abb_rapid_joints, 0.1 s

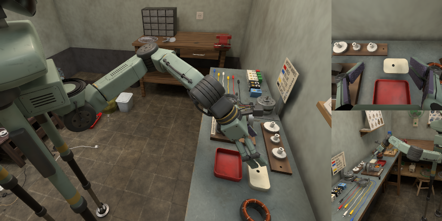R joints -11 108 82 109 -74 -67 121, 651 -454 96, 45 -50 -74, -75 -67 0, 107. Torso joints 570. Base. Camera 243 -603 524, 41 67 -62, 84 -55 -4
MoveAbsJ [-10.7,107.9,81.7,108.9,-74.2,-66.7,121.4], vmax, fine, tool0;
g_MoveTo 107.5;
Set_torso [570.4];
Set_base [0.0,0.0,0.0];

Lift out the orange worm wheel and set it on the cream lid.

MoveAbsJ [-18.7,108.5,77.6,112.0,-77.9,-66.0,125.8], vmax, fine, tool0;
Set_torso [569.5];
Set_base [0.0,-0.1,0.0];
